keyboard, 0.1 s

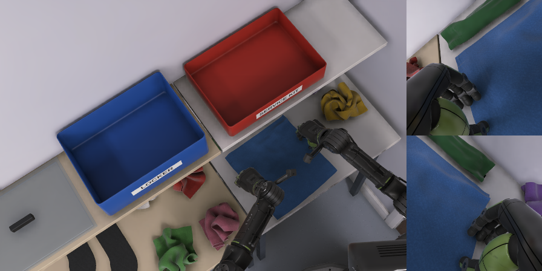R 180 1914 727, -1 100 0, -60 -1 80, 31, tips 15 24 125, 21 70 125, 4 70 125, -13 70 122, -28 72 110. L -9 1915 576, 0 100 0, 61 0 -79, 31, tips 15 -24 124, 21 -70 126, 4 -70 125, -13 -70 122, -27 -72 109. Base. Camera 1932, -9 92 37, 100 10 0

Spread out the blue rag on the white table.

R> f1 x1 L> f1
